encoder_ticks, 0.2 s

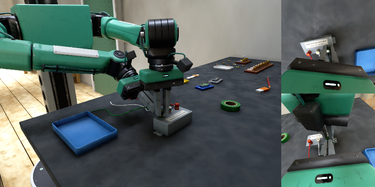R joints 85 11 -101 88 -156 70 92, 742 54 59, 85 6 -52, 7 -100 -1, 3. L joints 80 6 -69 48 -112 96 20, 775 54 61, 3 -1 -100, -32 -95 0, 13. Torso joints 579. Camera 1137 -293 301, -75 57 -35, 62 79 -4
3012,2176,902,3051,274,2843,3100,3,2962,2112,1264,2590,777,3144,2278,13,579

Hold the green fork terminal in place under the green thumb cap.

3012,2176,902,3051,273,2843,3100,0,2964,2113,1258,2596,781,3139,2218,9,579
